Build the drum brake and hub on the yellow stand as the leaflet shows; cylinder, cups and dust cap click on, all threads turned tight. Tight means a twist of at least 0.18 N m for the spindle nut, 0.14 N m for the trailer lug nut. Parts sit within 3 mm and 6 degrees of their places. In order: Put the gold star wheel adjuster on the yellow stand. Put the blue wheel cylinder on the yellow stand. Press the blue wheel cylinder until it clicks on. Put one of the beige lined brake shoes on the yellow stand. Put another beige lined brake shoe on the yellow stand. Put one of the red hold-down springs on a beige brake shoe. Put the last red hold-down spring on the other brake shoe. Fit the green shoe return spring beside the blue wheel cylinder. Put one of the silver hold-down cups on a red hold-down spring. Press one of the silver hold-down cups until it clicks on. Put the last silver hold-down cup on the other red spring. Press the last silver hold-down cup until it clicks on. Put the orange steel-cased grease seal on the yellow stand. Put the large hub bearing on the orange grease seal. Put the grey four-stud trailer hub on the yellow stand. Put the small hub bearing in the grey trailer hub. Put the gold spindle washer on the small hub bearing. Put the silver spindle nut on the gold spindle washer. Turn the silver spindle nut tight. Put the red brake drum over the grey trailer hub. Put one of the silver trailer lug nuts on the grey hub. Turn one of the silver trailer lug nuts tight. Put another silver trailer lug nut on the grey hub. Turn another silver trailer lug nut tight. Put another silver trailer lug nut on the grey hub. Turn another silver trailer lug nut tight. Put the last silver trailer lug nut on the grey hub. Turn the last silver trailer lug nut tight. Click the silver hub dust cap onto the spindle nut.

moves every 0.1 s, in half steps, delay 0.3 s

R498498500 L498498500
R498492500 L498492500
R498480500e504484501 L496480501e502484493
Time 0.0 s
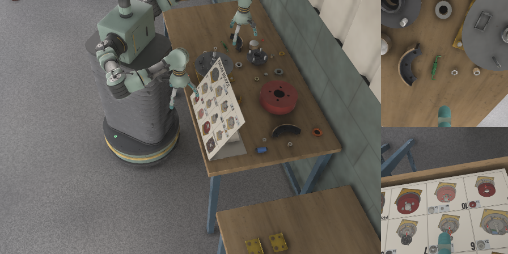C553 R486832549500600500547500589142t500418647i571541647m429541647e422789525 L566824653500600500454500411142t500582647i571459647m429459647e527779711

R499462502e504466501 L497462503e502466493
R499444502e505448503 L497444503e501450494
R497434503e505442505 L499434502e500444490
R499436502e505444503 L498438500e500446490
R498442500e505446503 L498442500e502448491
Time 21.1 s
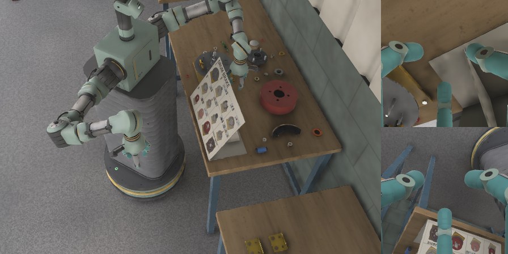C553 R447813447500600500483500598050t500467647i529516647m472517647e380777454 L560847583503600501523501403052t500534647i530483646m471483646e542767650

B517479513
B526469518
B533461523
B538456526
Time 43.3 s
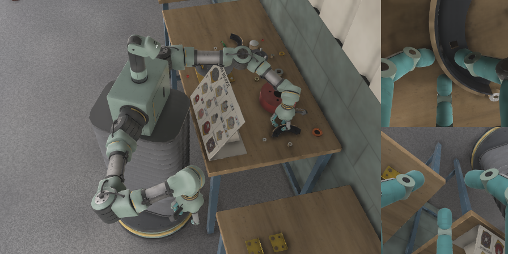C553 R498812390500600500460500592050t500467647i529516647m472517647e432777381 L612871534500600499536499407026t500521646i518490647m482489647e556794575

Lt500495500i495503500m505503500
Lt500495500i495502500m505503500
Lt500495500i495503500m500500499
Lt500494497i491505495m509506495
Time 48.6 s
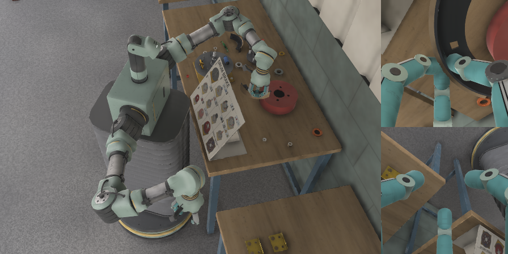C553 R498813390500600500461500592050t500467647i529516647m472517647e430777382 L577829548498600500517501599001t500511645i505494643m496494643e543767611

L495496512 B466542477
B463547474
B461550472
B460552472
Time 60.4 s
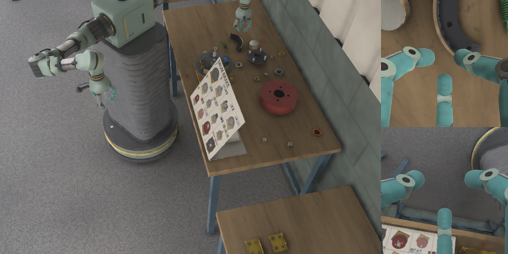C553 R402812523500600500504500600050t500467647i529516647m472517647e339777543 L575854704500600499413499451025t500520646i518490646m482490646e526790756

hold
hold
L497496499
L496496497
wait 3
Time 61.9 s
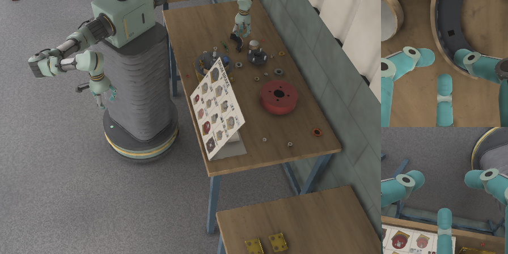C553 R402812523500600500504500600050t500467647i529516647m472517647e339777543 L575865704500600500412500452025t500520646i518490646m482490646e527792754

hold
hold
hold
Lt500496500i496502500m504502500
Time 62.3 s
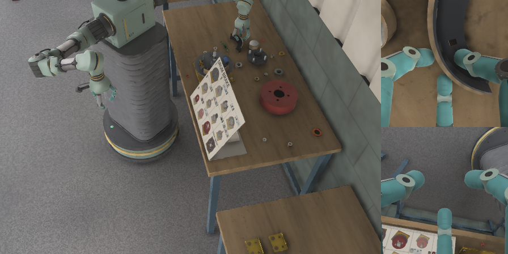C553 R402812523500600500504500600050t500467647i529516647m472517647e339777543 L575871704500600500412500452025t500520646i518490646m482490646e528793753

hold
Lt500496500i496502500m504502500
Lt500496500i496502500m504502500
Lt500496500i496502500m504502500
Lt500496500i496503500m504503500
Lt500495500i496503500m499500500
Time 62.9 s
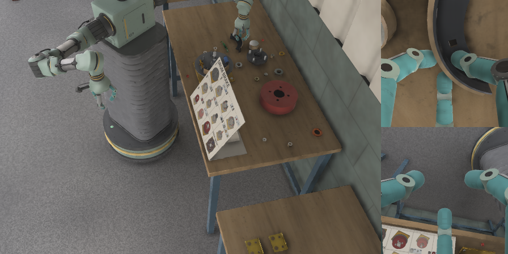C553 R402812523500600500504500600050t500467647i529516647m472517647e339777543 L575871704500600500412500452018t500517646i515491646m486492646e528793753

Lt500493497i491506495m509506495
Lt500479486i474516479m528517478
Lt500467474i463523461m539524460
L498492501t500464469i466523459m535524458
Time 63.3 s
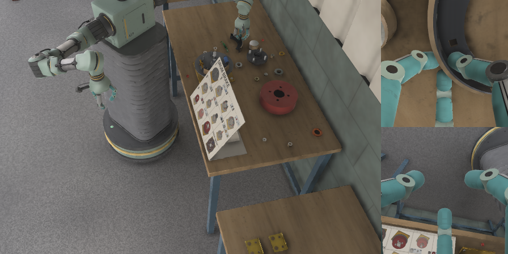C553 R402812523500600500504500600050t500467647i529516647m472517647e339777543 L575871704500600500412500452011t500513647i511493647m488492647e528793753

L498484501t500466473i466522461m534523461
L497474499t500471479i470520470m529521470
L497464499t500474483i473519475m526519475
L497454499t500473481i472520472m528520472
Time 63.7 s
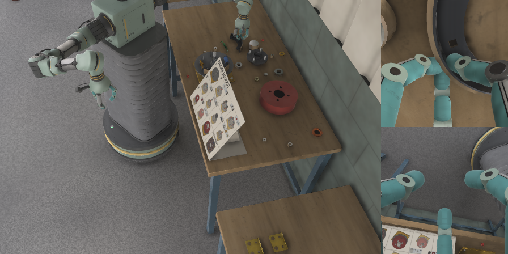C553 R402812523500600500504500600050t500467647i529516647m472517647e339777543 L575871704500600500412500452001t500510645i505494644m496494643e528793753

L498446501t500469477i468521467m531522467
L498454501t500466473i466523461m534523461
L498470501t500465471i464524458m535524458
hold
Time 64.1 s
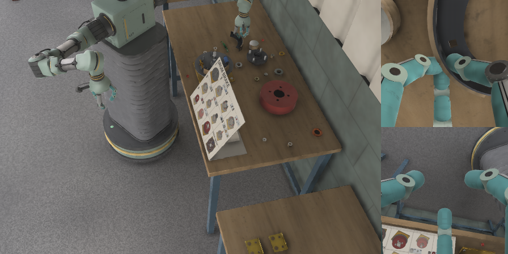C553 R402812523500600500504500600050t500467647i529516647m472517647e339777543 L575867704500600500412500452002t500511645i505494644m496494643e527793754

hold
hold
L481470485500482500500
L463448470499464498500
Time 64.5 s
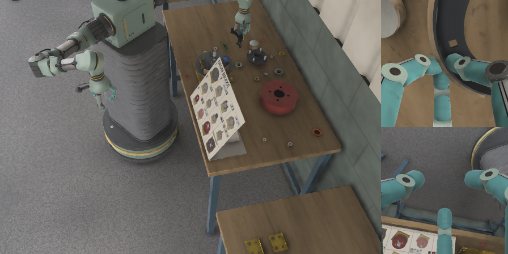C553 R402812523500600500504500600050t500467647i529516647m472517647e339777543 L575861704500600500412500452001t500510645i505494644m496494643e527792755

L440430448497446499500
L422428435497436499500
L413428427497430499500
L411430423499428498500
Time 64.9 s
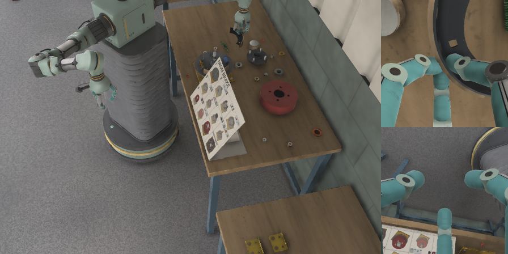C553 R402812523500600500504500600050t500467647i529516647m472517647e339777543 L573858702500600500417500445001t500510645i505494644m496493643e527791755

L411430423499426498500
L409430424497426499500e521464459
L409430424497426499500e523454449
L408432422497426499500e525452441
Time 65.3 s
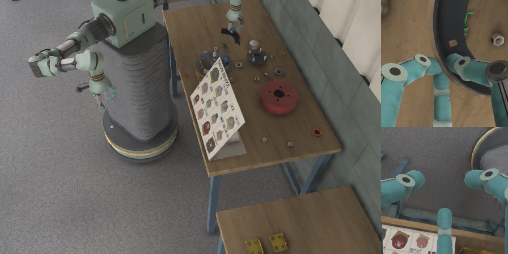C553 R402812523500600500504500600050t500467647i529516647m472517647e339777543 L559846690501600499444500417001t500510645i505494644m496493643e527788754

L407440421499426498500
L404450420499426498500
L403470416499426498500
L404498420499428498500
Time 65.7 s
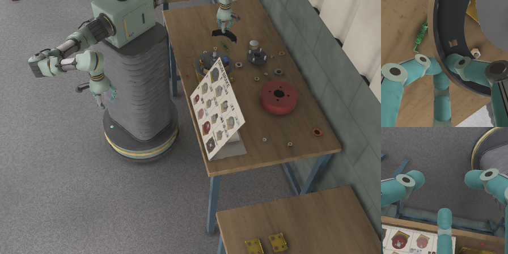C553 R402812523500600500504500600050t500467647i529516647m472517647e339777543 L544835676503600500484500401001t500510645i505494644m496493643e531782746

L428544439499446498500
L456582465500466500500
L479598486498484501500
L493588499
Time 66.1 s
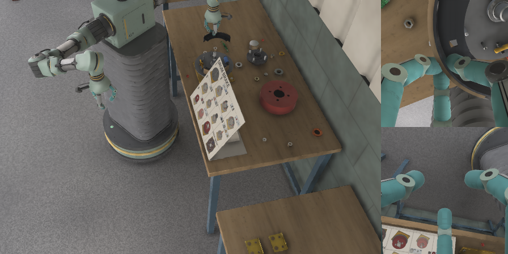C553 R402812523500600500504500600050t500467647i529516647m472517647e339777543 L528829662504600501527500404001t500510645i505494644m496493643e536776731

L497556504
hold
hold
hold
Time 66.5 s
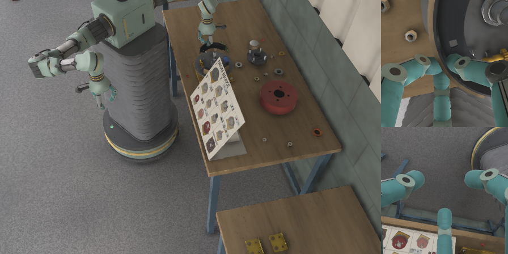C553 R402812523500600500504500600050t500467647i529516647m472517647e339777543 L522844657504600502541500409001t500510645i505494644m496493643e540783723

hold
hold
hold
hold
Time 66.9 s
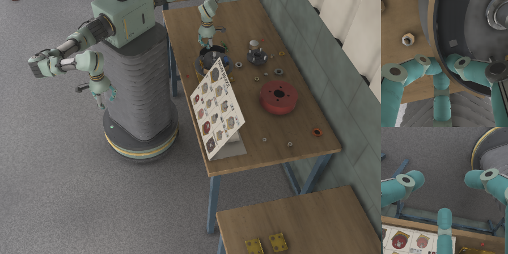C553 R402812523500600500504500600050t500467647i529516647m472517647e338777543 L522848657504600502542500409001t500510645i505494644m496493643e540785724

L501496502
hold
hold
L499496503
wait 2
L497504504
L498512505501498497500
L498524505
L497530504
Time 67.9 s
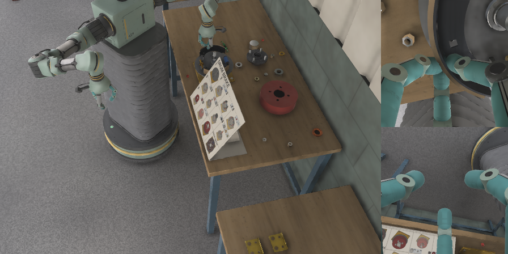C553 R402812523500600500504500600050t500467647i529516647m472517647e339777543 L522848657504600502542500409001t500510645i505494644m496493643e540785724

L499534503
L499530503
L499520503
hold
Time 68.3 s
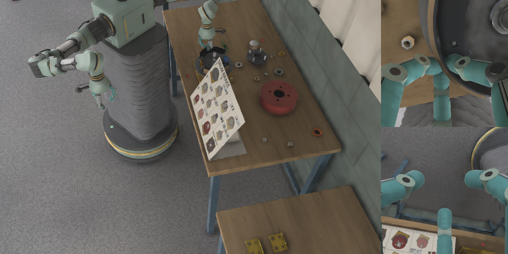C553 R402812523500600500504500600050t500467647i529516647m472517647e339777543 L522853658505600502542500409001t500510645i505494644m496493643e540788723

hold
hold
Lt500472480i470520471m529520471
L498494501t500490494i488508492m511508492
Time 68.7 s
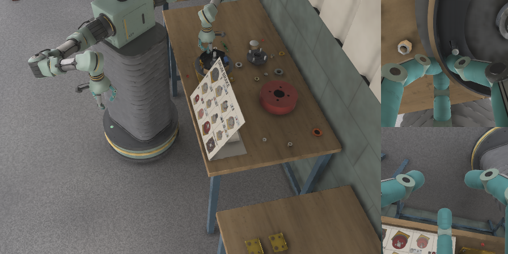C553 R402812523500600500504500600050t500467647i529516647m472517647e339777543 L522856658505600502542500409001t500510645i505494644m496493643e541789723

L498484501t500501500i501500500m499500500
L501474502t500502500i501499500m499499500
L508454507t500502500i502498500m498498500
L522442515500498500500t500503499i503498499m498499499
L554450532t500508500i509496501m491497501
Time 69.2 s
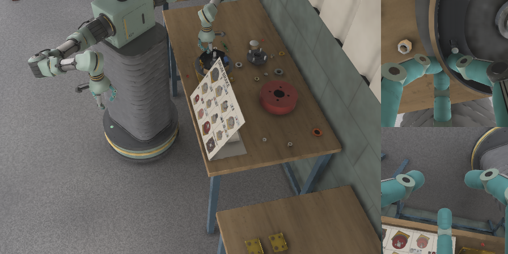C553 R402812523500600500504500600050t500467647i529516647m472517647e339777543 L522855658505600502542500409007t500513646i507493645m494492644e540789723

L584470550499496503500i510496502m489497502
L605492564499494503500t500505501
L614506568t500503501i505499501m494499501
L615512570500496500500m497499501e478506553
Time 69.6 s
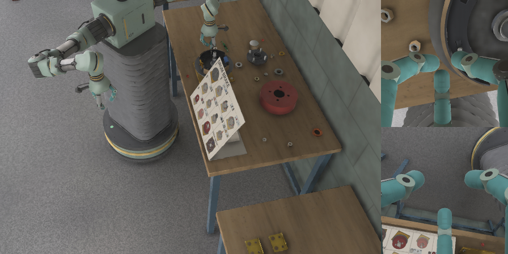C553 R402812522500600500504500600050t500467647i529516647m472517647e339777543 L528847661505600502543500410017t500519646i513490645m488490644e539785727

L617514569500496500500
L614516568500494500500
L614516568
L614516568500496500500m499500500
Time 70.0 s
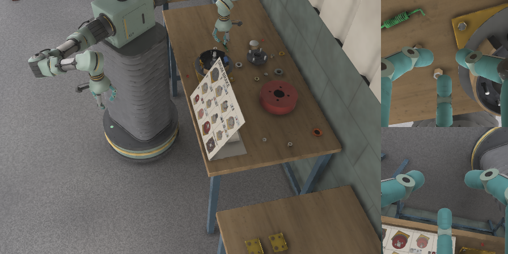C553 R402812523500600500504500600050t500467647i529516647m472517647e339777543 L550849673503600502546500411029t500523647i519489646m481489646e534787741

L614516568498496501500
L614516568498494501500
L614516568
L613516566500496500500
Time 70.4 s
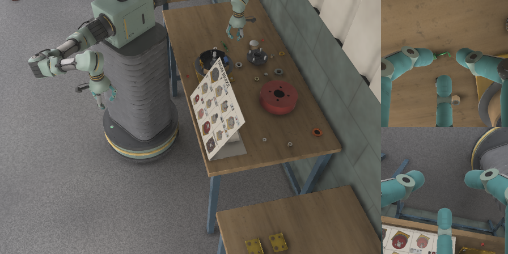C553 R402812523500600500504500600050t500467647i529516647m472517647e339777543 L570852684502600501548500413029t500523647i519489646m480488646e533789745

L613514566500496500500
L609514564500494500500
L607514563
L593512554499496498500
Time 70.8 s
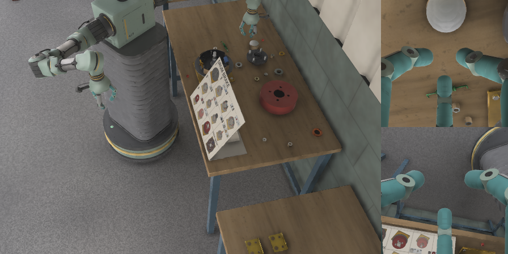C553 R402812523500600500504500600050t500467647i529516647m472517647e339777543 L587855694500600500550500414030t500523647i519489646m480488646e534790742

L577508545
L554504532
L528500519501498497500
hold
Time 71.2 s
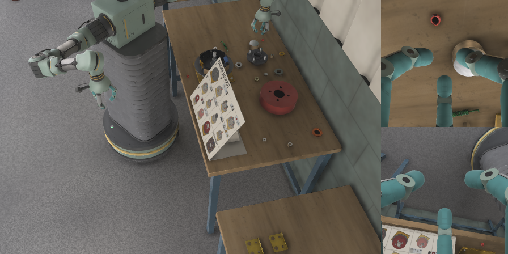C553 R402812523500600500504500600050t500467647i529516647m472517647e339777543 L605858704500600500553500415030t500523647i519489646m480488646e539791730

hold
hold
hold
hold
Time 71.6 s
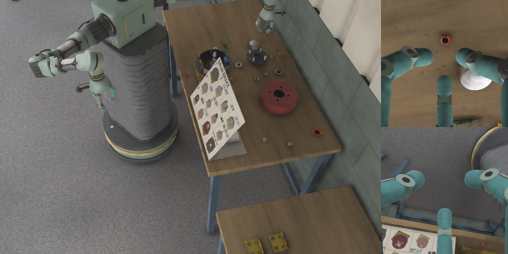C553 R402812523500600500504500600050t500467647i529516647m472517647e339777543 L611858707500600500554500416030t500523647i519489646m480488646e541794721

hold
L495498498
L492496498
L493496499
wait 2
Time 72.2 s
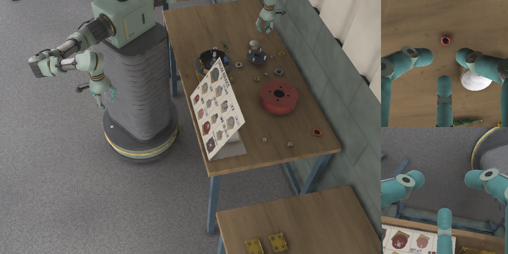C553 R402812523500600500504500600050t500467647i529516647m472517647e339777543 L611858707501600500554500416030t500523647i519489646m480488646e541794721

L496522502
L498546501
L497568499499500503500
L497576499
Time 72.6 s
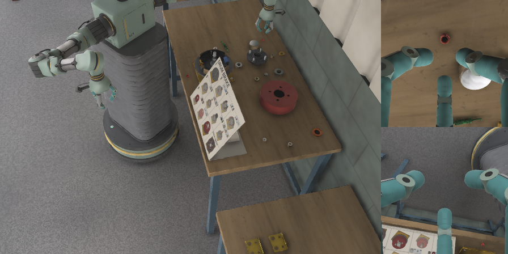C553 R402812523500600500504500600050t500467647i529516647m472517647e339777543 L610858707501600500554500416030t500523647i519489646m480488646e541794722

L497570499
L496556502
L496532502
hold
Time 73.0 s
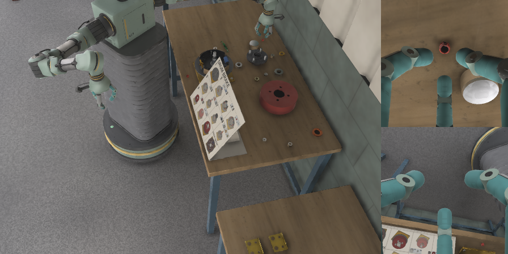C553 R402812523500600500504500600050t500467647i529516647m472517647e339777543 L611870707499600500554500416030t500523647i519489646m480488646e542801717

hold
hold
Lt500496500i497502500m503502500
L496498500t500495500m504502500
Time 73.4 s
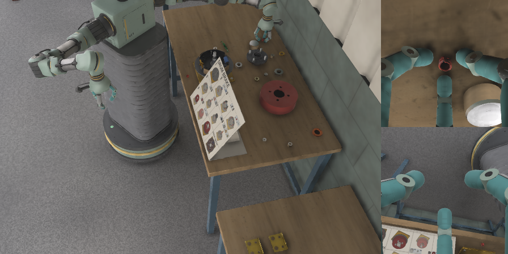C553 R402812523500600500504500600050t500467647i529516647m472517647e339777543 L611876707499600500554500416030t500523647i519489646m480488646e542804715

Lt500495500i497502500m504502500
Lt500495500i496502500m504502500
L496496500t500495500m504502500
Lt500495500i496502500m504502500
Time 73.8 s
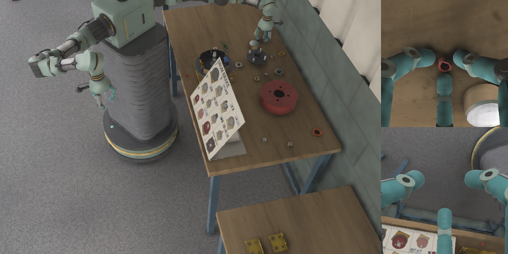C553 R402812523500600500504500600050t500467647i529516647m472517647e339777543 L611876707499600500554500416022t500518647i517490646m483490646e542805715

Lt500495500i496502500m504503500
Lt500495500i496502500m504503500
Lt500498499i498501499m502501499
Lt500495497i493504496m507504496
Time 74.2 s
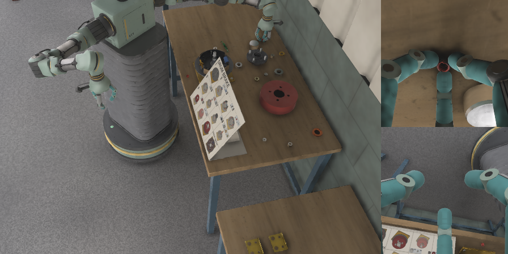C553 R402812523500600500504500600050t500467647i529516647m472517647e339777543 L611876707499600500554500416013t500512647i513492647m487492647e542804715

Lt500491494i488507492m512507492
Lt500490494i487508492m514508492
hold
L496490500m512507493
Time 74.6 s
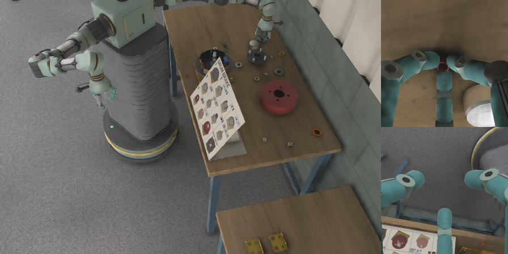C553 R402812523500600500504500600050t500467647i529516647m472517647e339777543 L611876707499600500554500416010t500511647i512493646m488493647e542804715

L496480500
L496468500
L496460502
L495454503
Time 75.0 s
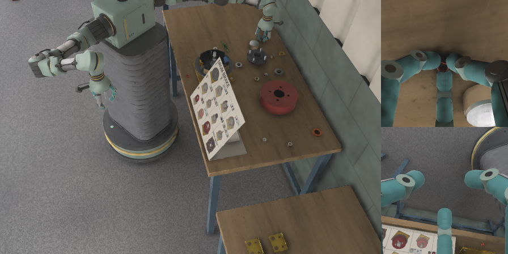C553 R402812523500600500504500600050t500467647i529516647m472517647e339777543 L611876707499600500554500416009t500511646i512493646m489494646e542804715

L495452503
L496464500
L496480500
hold
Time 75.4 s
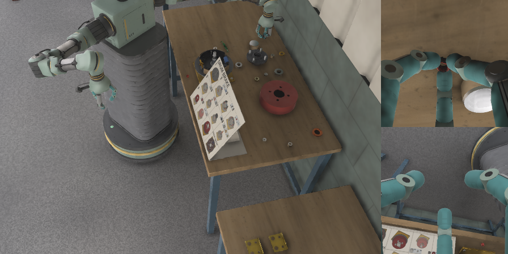C553 R402812523500600500504500600050t500467647i529516647m472517647e339777543 L611869707499600500554500416009t500511646i512493646m489494646e542801717

hold
hold
L480486475
L461474448
L441462420500502500500
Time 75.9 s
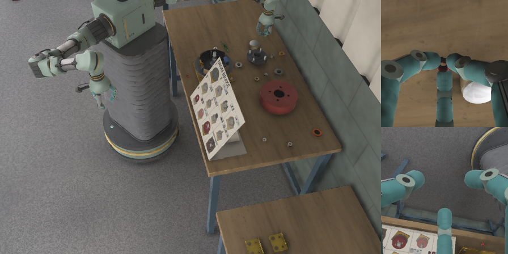C553 R402812523500600500504500600050t500467647i529516647m472517647e339777543 L611866707499600500554500416009t500511646i512493646m489494646e542798719

L429460406500504500500
L423460396
L421462392e496470502
L423462391500502500500
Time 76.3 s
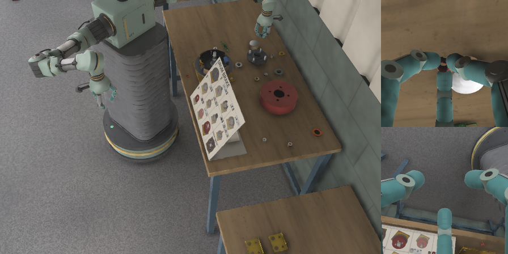C553 R402812523500600500504500600050t500467647i529516647m472517647e339777543 L604862698500600500553500415009t500511646i512493646m489494646e540793727

L424464393
L423468391498504501500
L423472391
L423474391498504501500
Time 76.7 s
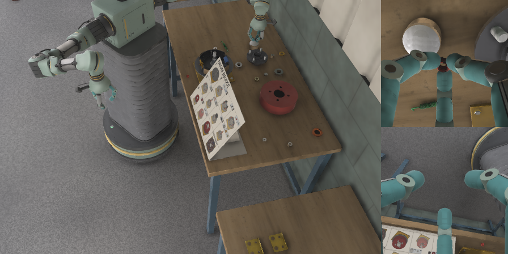C553 R402812523500600500504500600050t500467647i529516647m472517647e339777543 L593857682500600500552500415009t500511646i512493646m489494646e540789727

L423476391
L423478391500502500500
L421478392500502500500
L416478395500504500500
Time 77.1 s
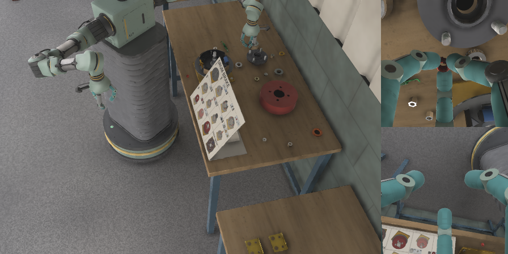C553 R402812523500600500504500600050t500467647i529516647m472517647e338777543 L580852663500600500550500414009t500511646i512493646m489494646e541786721

L412478400
L405478408
L398480416498502501500
L391484425
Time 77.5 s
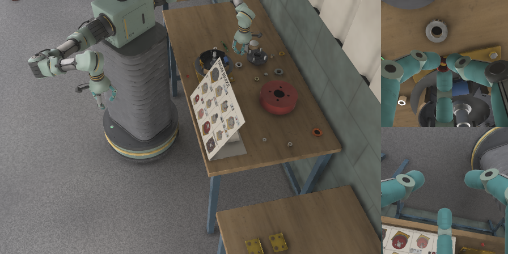C553 R402812523500600500504500600050t500467647i529516647m472517647e338777543 L567849644500600500549500413009t500511646i512493646m489494646e542784710

L390492435500504500500
L402508448
L424522464
L456520481
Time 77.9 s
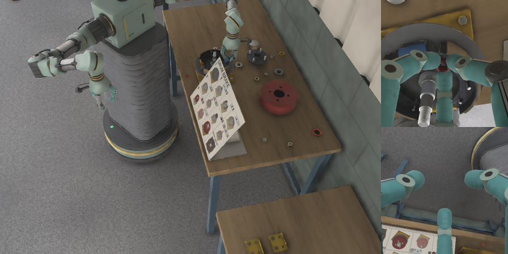C553 R402812523500600500504500600050t500467647i529516647m472517647e338777543 L550846628500600500548500412009t500511646i512493646m489494646e542783699

L480510493
L496502500498500501500
Lm512506493
hold
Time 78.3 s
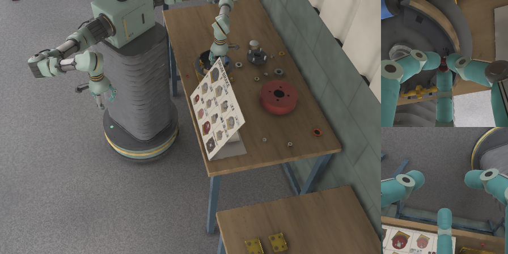C553 R402812522500600500504500600050t500467647i529516647m472517647e338777543 L535848621501600501546500411009t500511646i512493646m489494646e541784691

hold
hold
L500498504
L503498505
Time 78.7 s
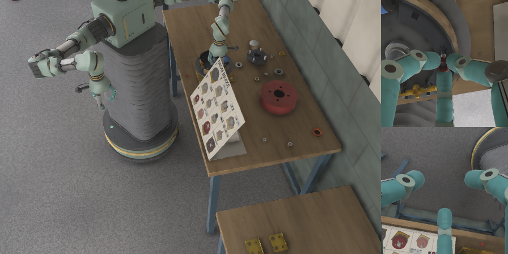C553 R402812523500600500504500600050t500467647i529516647m472517647e338777543 L535849620500600500546500411009t500511646i512493646m489493646e541784691

L504498507
hold
L500498504
hold
hold
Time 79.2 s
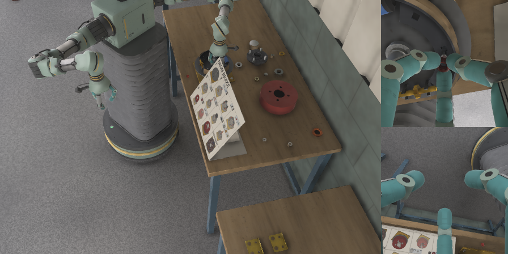C553 R402812523500600500504500600050t500467647i529516647m472517647e338777543 L535849621500600500546500411009t500511646i512493646m489493646e542784691

L500504500
L500510500
L500518500
L498520501
L499514503
L499506503
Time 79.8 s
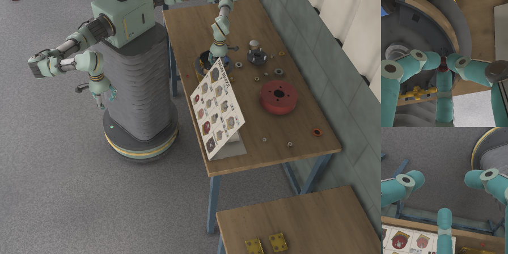C553 R402812523500600500504500600050t500467647i529516647m472517647e338777543 L535850620500600500546500411009t500511646i512493646m489493646e542785691

hold
hold
L499496503t500493497i490506494m509505495
L499494503t500498499i496502498m503502498
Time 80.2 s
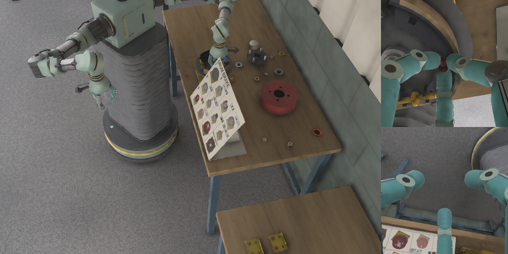C553 R402812523500600500504500600050t500467647i529516647m472517647e338777543 L535852620500600500546500411009t500511646i512493646m489493646e542787690

L499486503t500501500i501500500m499500500
L499476503t500502500i502499500m498499500
L499454503t500503500i502498500m497498500
L493436504t500503500i503498500
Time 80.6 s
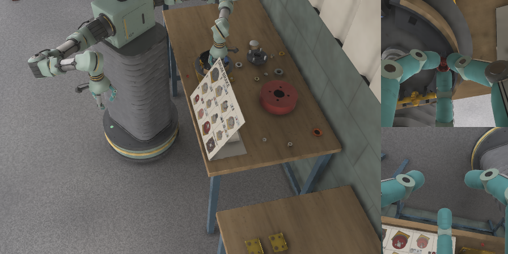C553 R402812523500600500504500600050t500467647i529516647m472517647e338777543 L535852620500600500546500411010t500512646i513493646m489493646e542787690

L466430509500494500500t500503500i502499500
L433438515500488500500t500503500m498499500
L404468520500482500500t500503500
L388500524500480500500
